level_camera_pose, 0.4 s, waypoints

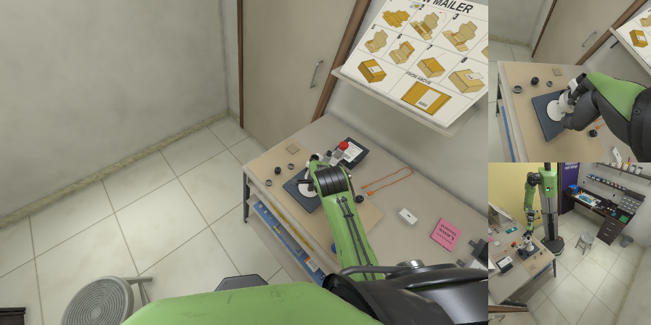R 235 610 342, 7 100 0, 25 -2 97, 18, tips 15 24 124, 15 70 125, 6 44 74, -10 41 66. Base. Camera 822, 0 82 58, 100 0 0
R559652335507600500525498597018t500500500i500500500m500500500r500500500 B500500500

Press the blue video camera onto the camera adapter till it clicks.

R548671324501600500511499599018i500499500
